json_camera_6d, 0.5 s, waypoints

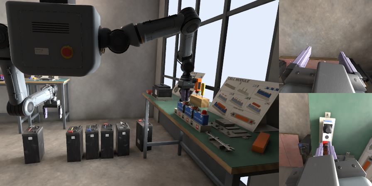R 298 39 1104, -3 98 18, 89 -5 45, 16. L -643 174 1242, -4 98 19, 100 2 7, 94. Base. Camera 1175, 3 -98 -19
{"right": {"position": [0.298, 0.039, 1.104], "rotation": [-0.453, -0.179, 0.873, 0.891, -0.052, 0.451], "gripper": 0.016}, "left": {"position": [-0.643, 0.174, 1.242], "rotation": [-0.063, -0.188, 0.980, 0.997, 0.023, 0.068], "gripper": 0.094}, "base": [0.000, 0.000, 0.000]}

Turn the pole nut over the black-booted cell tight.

{"right": {"position": [0.295, 0.040, 1.098], "rotation": [-0.997, -0.024, -0.067, -0.061, -0.186, 0.981], "gripper": 0.016}, "left": {"position": [-0.643, 0.174, 1.242], "rotation": [-0.062, -0.188, 0.980, 0.997, 0.022, 0.068], "gripper": 0.094}, "base": [0.000, 0.000, 0.000]}
